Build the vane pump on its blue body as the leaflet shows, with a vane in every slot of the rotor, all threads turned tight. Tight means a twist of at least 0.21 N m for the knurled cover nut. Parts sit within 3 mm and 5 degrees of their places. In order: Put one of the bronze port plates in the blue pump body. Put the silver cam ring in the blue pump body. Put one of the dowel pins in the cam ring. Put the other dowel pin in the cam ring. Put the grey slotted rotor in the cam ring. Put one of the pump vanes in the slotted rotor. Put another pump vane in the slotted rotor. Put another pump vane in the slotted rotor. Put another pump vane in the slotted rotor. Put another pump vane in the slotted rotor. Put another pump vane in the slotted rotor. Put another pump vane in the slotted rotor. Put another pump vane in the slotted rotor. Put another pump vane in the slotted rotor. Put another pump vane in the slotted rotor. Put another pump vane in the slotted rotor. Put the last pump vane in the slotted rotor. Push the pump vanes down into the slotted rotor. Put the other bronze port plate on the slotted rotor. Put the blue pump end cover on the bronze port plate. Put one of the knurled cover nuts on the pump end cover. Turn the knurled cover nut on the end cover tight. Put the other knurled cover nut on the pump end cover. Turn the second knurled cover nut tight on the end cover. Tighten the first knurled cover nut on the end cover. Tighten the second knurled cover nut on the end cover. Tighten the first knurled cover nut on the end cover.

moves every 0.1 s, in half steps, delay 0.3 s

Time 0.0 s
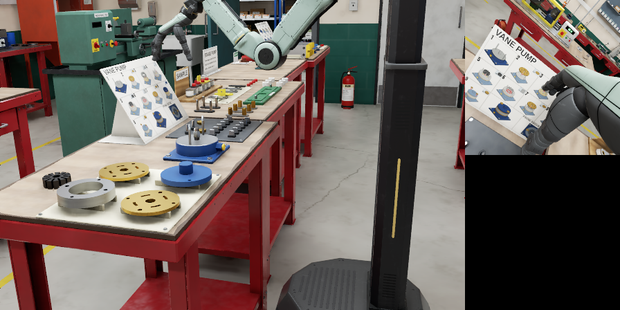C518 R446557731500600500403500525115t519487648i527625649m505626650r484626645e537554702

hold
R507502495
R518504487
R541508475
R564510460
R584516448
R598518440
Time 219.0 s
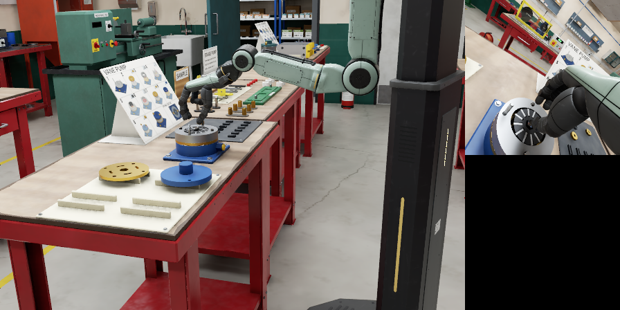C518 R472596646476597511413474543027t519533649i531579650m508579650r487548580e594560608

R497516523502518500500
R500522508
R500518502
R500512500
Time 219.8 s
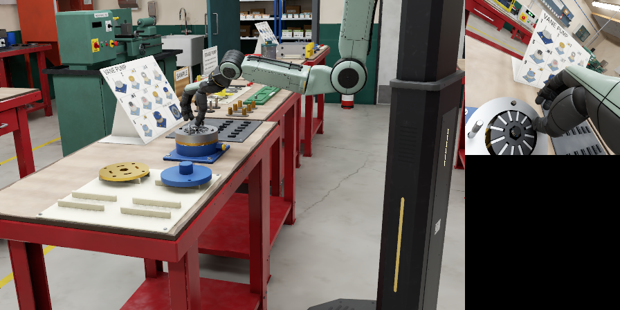C518 R470600659482597519434474570026t519534649i531579650m508579650r487549580e587560610

R500502492t501498500
R500502492
R499498494t501497500
R499492496
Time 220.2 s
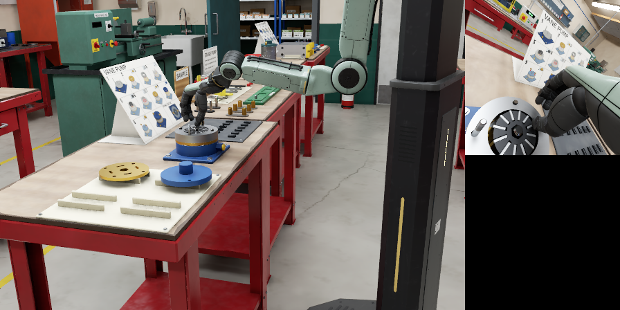C518 R470601658482597519434474570024t519535649i531579650m508579650r487549580e587560609

R500478500t500498500
R500466502t499500500
R499464504t500501500
R501470504t500501500
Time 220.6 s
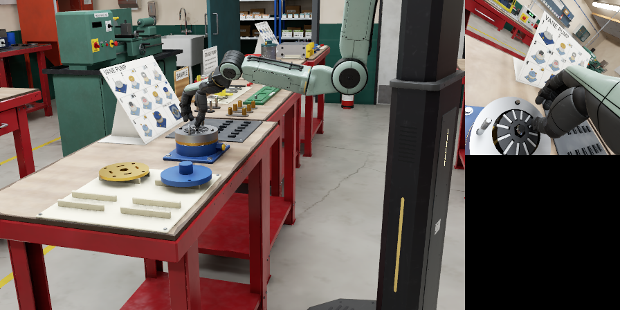C518 R470600657482597519434474570027t520533649i531579650m508579650r487549580e587560609

R500484502
hold
R500500500
hold
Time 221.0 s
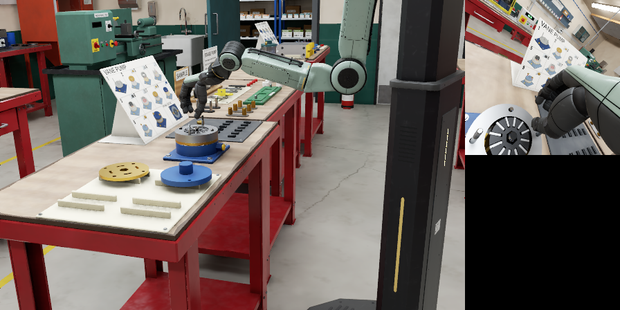C518 R470593657482597519434474570027t520533649i531579650m508579650r487549580e587560609

hold
R500510502
R499522504
R499532506
R499534506
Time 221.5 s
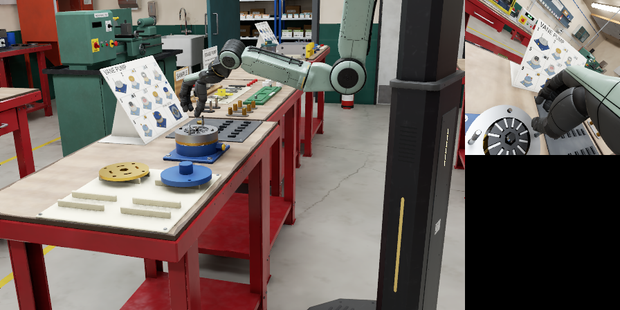C518 R470592658482597519434474570026t520533649i531579650m508579650r487548580e586559610

R501526504
R500514502
R500508500
R500504498
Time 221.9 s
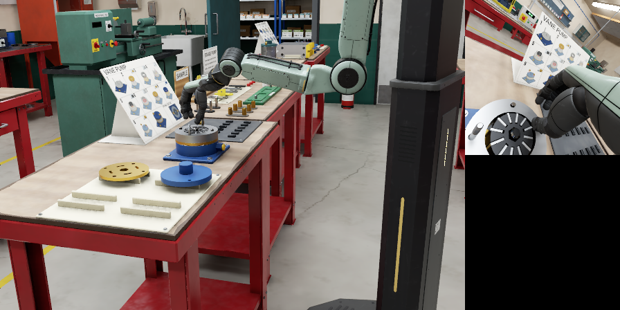C518 R470599659482597519434474570026t520533649i531579650m508579650r487549580e587560610

R501502496
R501502494
R498502492
R498502492
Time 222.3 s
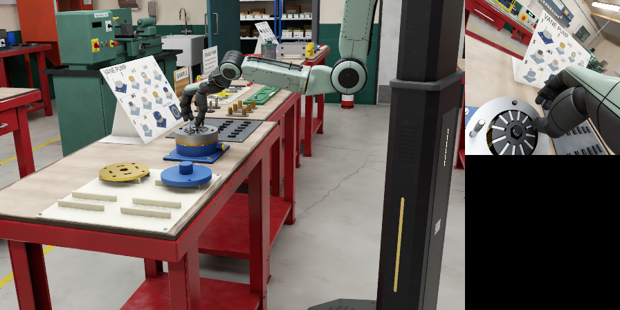C518 R470600659482597519434474570026t520534648i531579650m508579650r487548580e587560609

R500502492t500498501
hold
R500502498t501497501
Rt501496501
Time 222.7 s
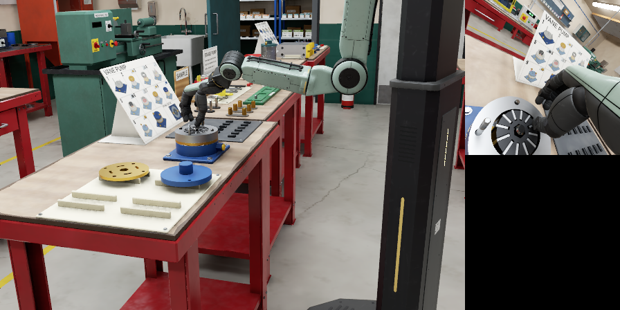C518 R470601657482597519434474570025t519535648i531579650m508579650r487549580e587560609

hold
Rt501495501
hold
R500502500t502495501
R500502498
R499500496t502495501
R500494498
R500486500
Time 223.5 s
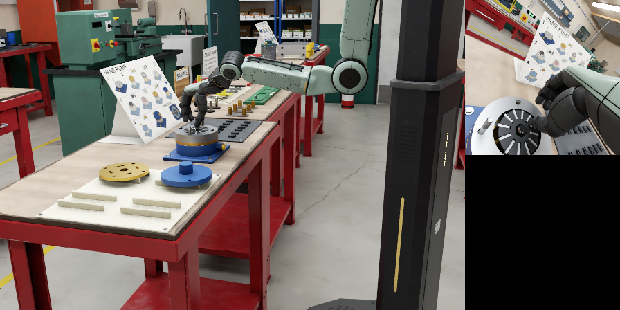C518 R470600657482597519434474570025t519534649i531579650m508579650r487549580e587560609

R498470502498498498500t499500500
R499458504495496495500t499503499
R495462507489488486500
R493474506481480478500
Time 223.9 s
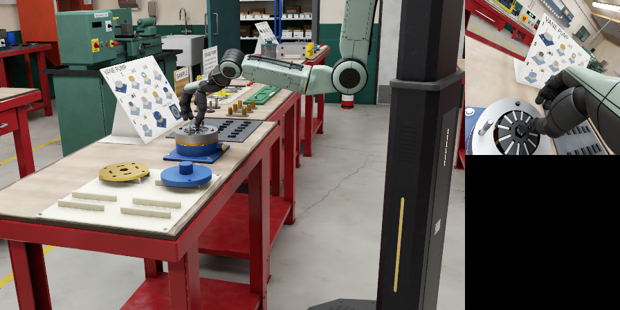C518 R470598656482597519433474570030t521530650i531579650m508579650r487548580e587560609

R491480504478480476500
R490484502481482480500
R494490501489488488500t499500500
hold
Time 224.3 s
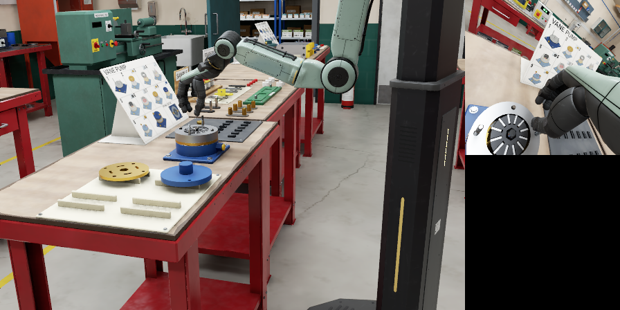C518 R469591657493599507424490564027t520533649i531579650m508579650r487549580e581559612

hold
hold
R500500500
Rt500498501i500504500m500501500
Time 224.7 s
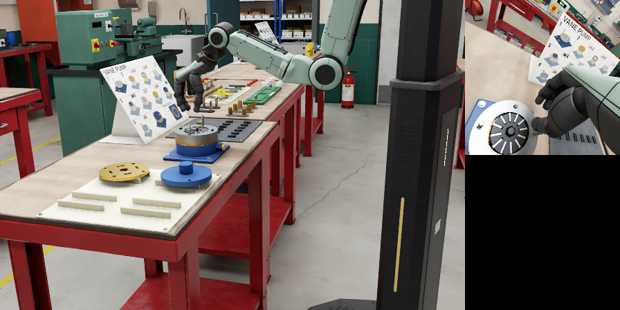C518 R469589657500600500419500559027t519533649i531579650m508579650r487549580e573558615

Rt500480503i500524500m500514501r500500507
Rt500453497i499545494m500540496r498511532
Rt500436483i498559483m498561485r496554554
Rt498446477i496548479m497558478r494598536
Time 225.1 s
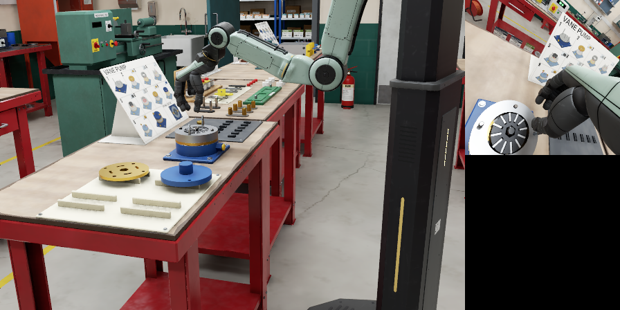C518 R469589657500600500419500559030t519532649i531582650m508580650r487548580e573558615

Rt497468480r499586511
Rt501488490i498514490m499516489r502554488
Rt502496495r502520490
Rr501509495
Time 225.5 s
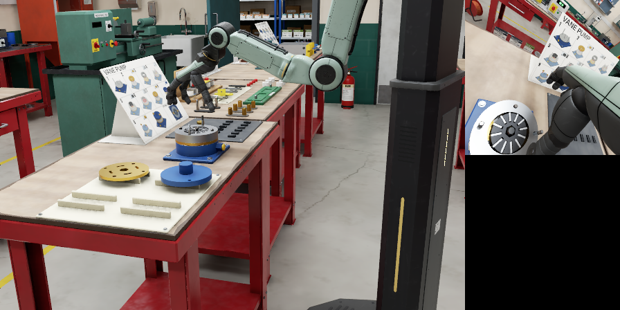C518 R469589656500600500419500559115t518464633i528646633m506646634r481622636e573558615

R497500495500498500500t500500499i500499500m500499500r500501500
R490504484500492500500t500503502i500497502m500498501
R478508466500480500500t500502501i500499501m500499501r500499501
R466512446500468500500t500502501
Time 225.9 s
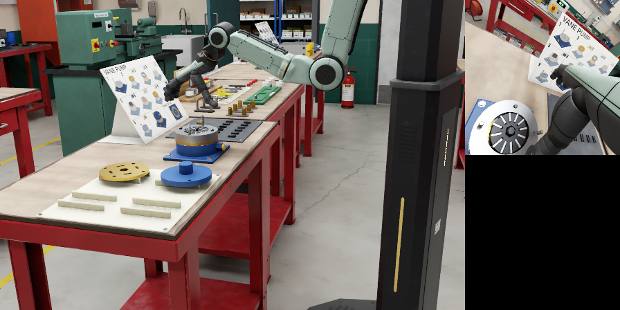C518 R469589656500600500419500559115t520457626i527655626m505655627r484655623e573558615

R455518426500458500500t500504503i500498501m500499501
R445520410500450500500t500501501i500501500m500501500
R440524403500446500500t500499500i500500501m500499501
R439526401498444502500
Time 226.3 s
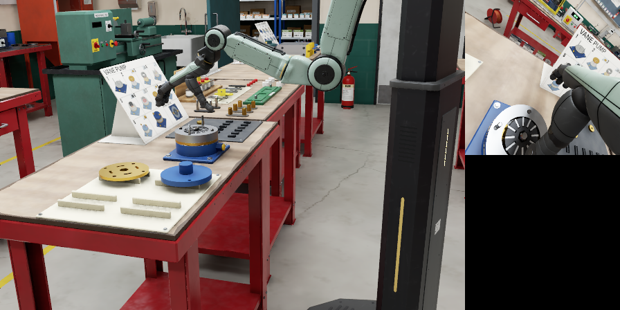C518 R463592647500600500410500543115t519459628i527653628m505654628r484654624e572557615

R439528399498442502500t500499499m500499501
R439530401498444502500
R440534403498446500500
R442536404498446500500
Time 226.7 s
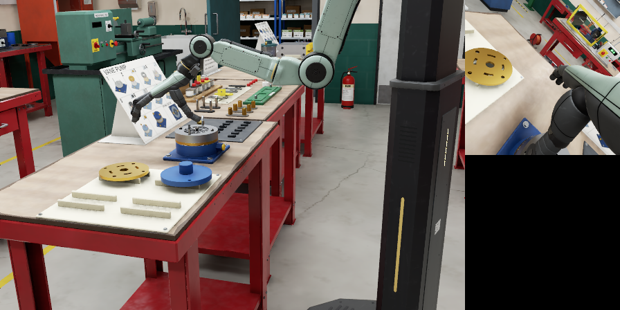C518 R450597626500600501400500502115t519459628i527653629m505653629r484654624e565556614

R445536410497448503500
R449534419497454503500
R456532430498460502500
R464528440498466502500
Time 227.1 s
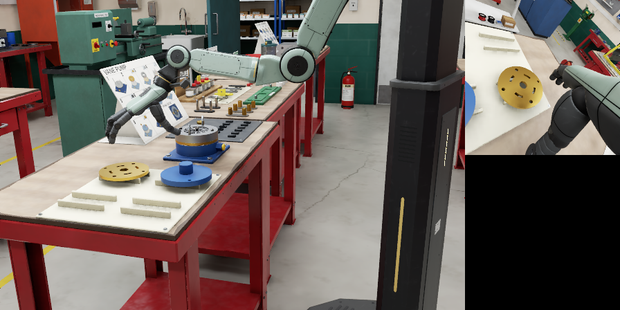C518 R437605604500600501408501461115t519459628i527653629m505653629r484654624e550551612

R473524453498474500500
R481516471498484500500
R491510486498492502500
hold
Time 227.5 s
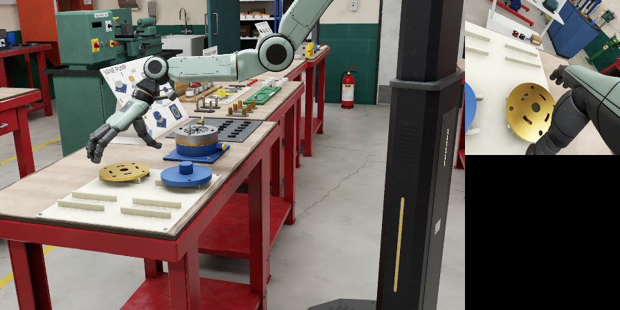C518 R428612589500600500423500436115t519459628i527653629m505653629r484654624e535542610

hold
hold
hold
R502506500t500503502i500496503m500498502r500498502
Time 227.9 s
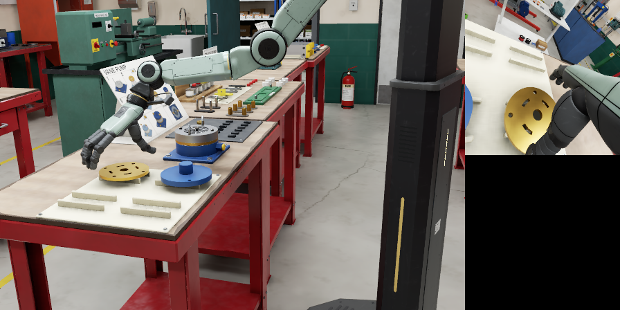C518 R426614586499600500427499432115t519459628i527653629m505653629r484654624e529538609

R504510499t500504505i500494505m500495504r500495505
R506518499500498500500t500504506i500494505m500495505
R504524499t500504505i500495504m500495504r500495505
R502526500t500505504i500495504m500496504r500495504
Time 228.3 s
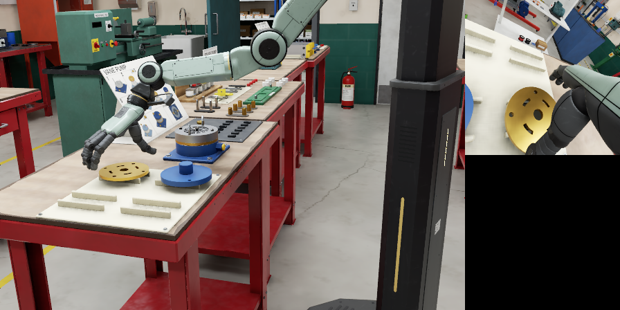C518 R427615586499600500427499432115t519460629i527651630m505652630r484653626e530538609

R502526500i500496504m500495504r500495504
R500520500i500496504m500496504r500495504
R500512500t500502501i500495504m500495504r500495504
Ri500494504m500495504r500495504
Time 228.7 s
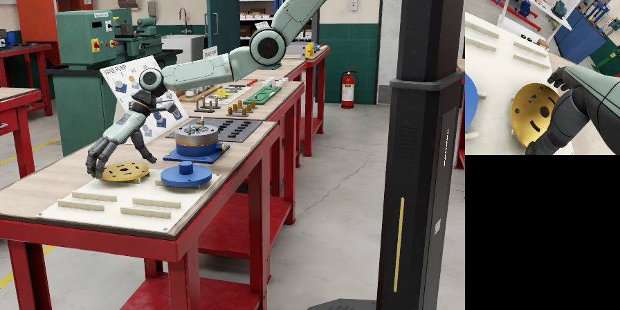C518 R427619586499600500427499431115t519465635i527645635m505646635r484647631e529538609

Rt500502501i500494504m500495504r500495504
R500500500t500504502i500495504m500495504r500495504
Rt500504503i501500500m500495504r500495503
Rt500505502i500500499m500494503r500494503
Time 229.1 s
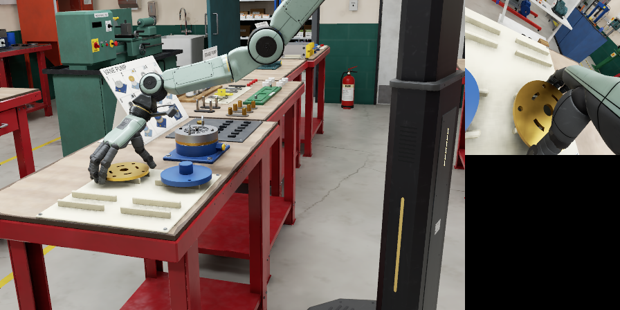C518 R428622586499600500427499432115t520469637i527638641m506640641r484640637e528537609

Rt500505503m500494503r500495503
R500500502t500505502m500499500r500496503
Rt500503503r500496503
Rt500503502i500501500r500495503
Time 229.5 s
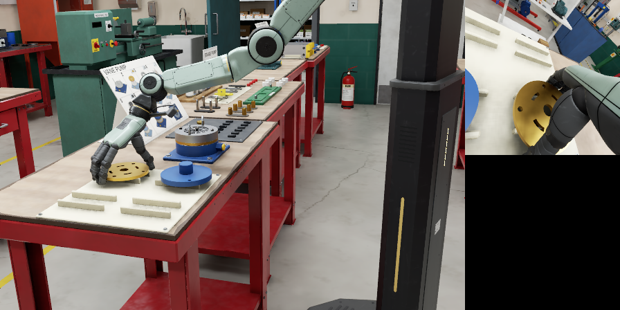C518 R427622586499600500427499432115t519475640i527637642m506634646r484633641e528537609

Rt500504502r500499500
Rt500505502
Rt500511503i500494502m500495501r500500499
Rt500522505i500487504m500491502r500497501
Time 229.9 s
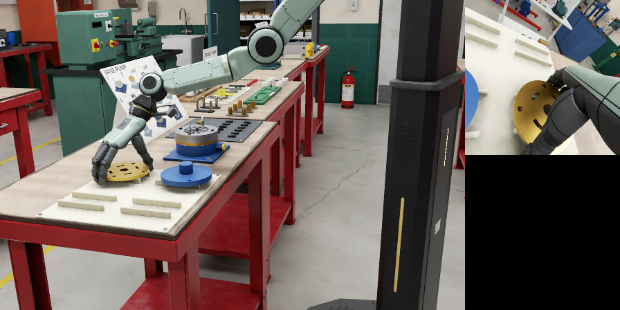C518 R427622586499600500427499431115t519480644i527638641m506634645r484631643e527537609

Rt500531505i500483505m500488502r500493502
R500496500m500488502
R500494500r500495501
R500488500i499486505
R500482500r501495501
R498476500
R498474500
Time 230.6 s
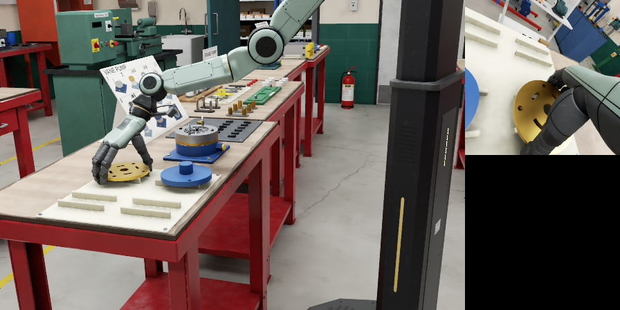C518 R428622586499600500427499431115t520484644i527635642m505633646r483630644e528537609

R500474500
R500480500t497527505r501494502
R500488500
hold
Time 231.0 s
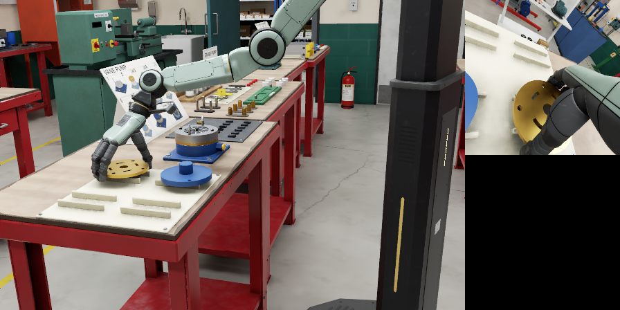C518 R427620586499600500427499432115t521484645i527635642m505633646r483630643e529538609

hold
R502488500t497529504r501496501
R502484500
R503478503500502500500
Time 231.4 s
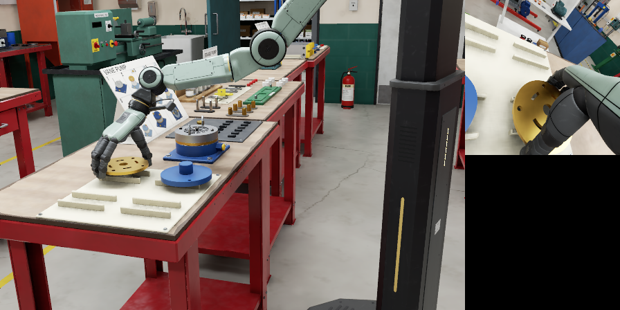C518 R427618586499600500427499432115t520483645i527635643m505633646r483629644e530538609

R506474509500506500500t497528504r501494501
R512466518500512502500
R522462526500520500500
R533460536500528500500t496527504m501488502r502493502
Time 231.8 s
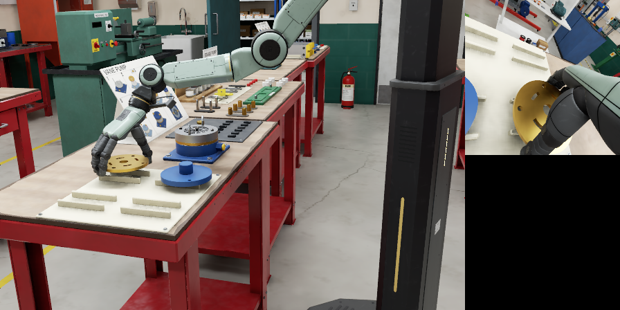C518 R428616587500600499426499432115t520484645i527635642m505633646r483630644e530539609

R539458545500534500500
R545458554500542500500
R548456561500548500500
R553456564500550500500
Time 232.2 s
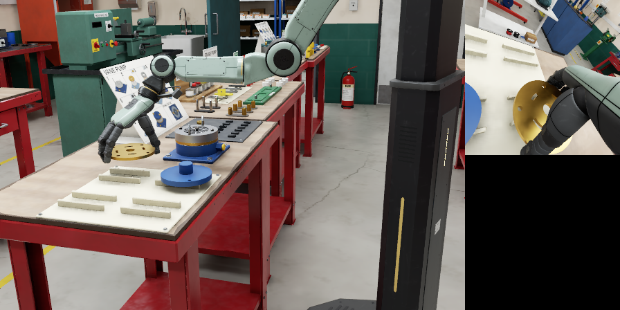C518 R433609593500600499416499446115t519484645i527635642m505633646r484630643e540546610

R552456566500550500500t497526504i499486504r501492502
R554460568500550500500
R554466568502552500500
R554474568502554500500
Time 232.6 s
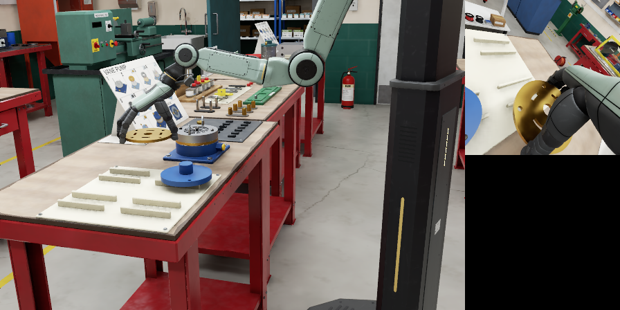C518 R444600607499600499402499480115t519484645i528635642m505633646r484630643e556553611

R554478570502554500500
R557486571502554498500
R557490571502554498500
R552496566502550498500
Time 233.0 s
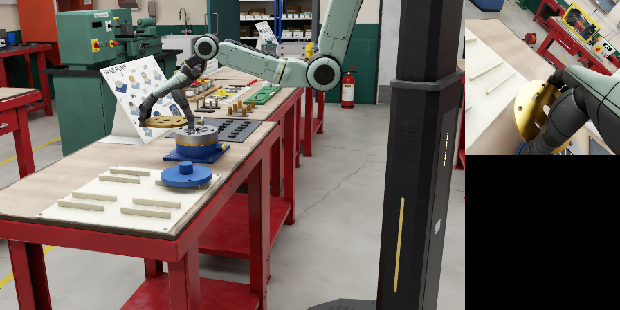C518 R456595622498600498402499521115t519484645i527635642m506633646r484630643e569557611

R546498558502544500500
R537500547502536500500
R528500535502528500500r501491503
R517500521502516498500
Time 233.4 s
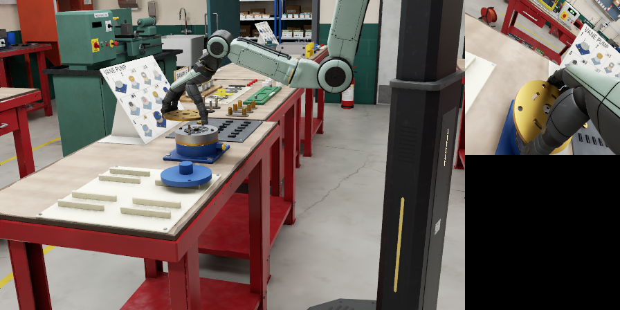C518 R467594637499600498418500557115t519484645i527635642m506633646r484630643e577559611

R508500510502508498500
R501498506r502495501
hold
hold
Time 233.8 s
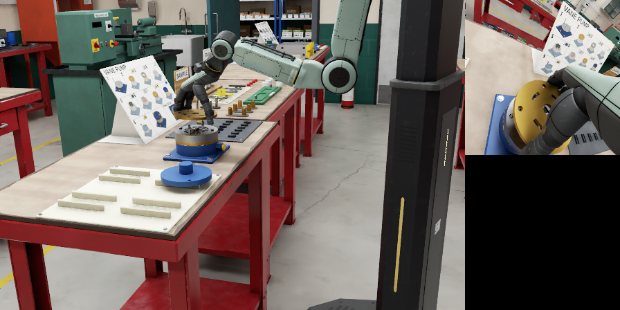C518 R473595643498600498429500571115t519484645i527635642m506633646r484630644e580559610

Rt498526504r501493502
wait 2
R502496500502500500500
R502498498502502500500
R503502497502502500500
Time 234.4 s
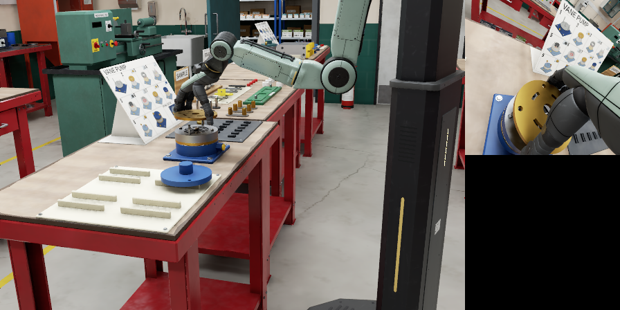C518 R473596644499600499430500571115t519484645i528635642m506633646r484630644e580559610

R502506498503502497500
R502508498
R500506500
R502506502
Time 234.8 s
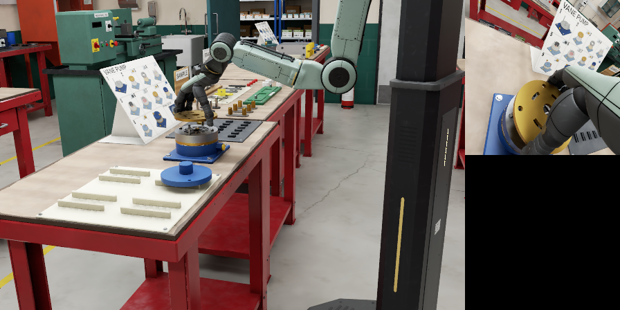C518 R473597644499600500431500572115t519484645i528635642m506633646r484630644e580559610

R502504500
R502500500t498525504i498487504m500487502
R502498500
hold
